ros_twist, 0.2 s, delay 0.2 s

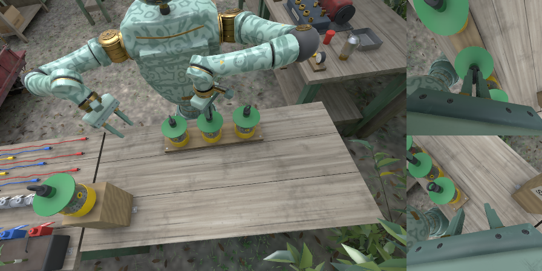R 432 -201 1059, 23 41 -88, 87 -50 0, 46. L 376 101 1006, 0 0 -100, 77 -64 0, 9. Base. Camera 814 117 1581, -51 -7 -86, 8 99 -12

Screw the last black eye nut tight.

right_twist: {linear: {x: 0.000, y: 0.000, z: 0.000}, angular: {x: 0.00, y: 0.00, z: 0.00}}
right_gripper: {position: 0.046}
left_twist: {linear: {x: 0.000, y: 0.002, z: 0.000}, angular: {x: 0.00, y: 0.00, z: -0.07}}
left_gripper: {position: 0.007}
cmd_vel: {linear: {x: 0.000, y: 0.000}, angular: {z: 0.00}}
